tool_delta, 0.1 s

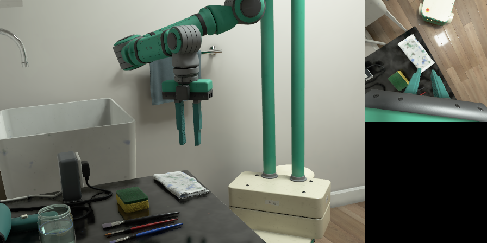R 0 353 1248, 0 100 0, 94 0 -34, 32. Camera 1247, -1 23 97, 100 6 0

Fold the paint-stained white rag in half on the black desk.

done
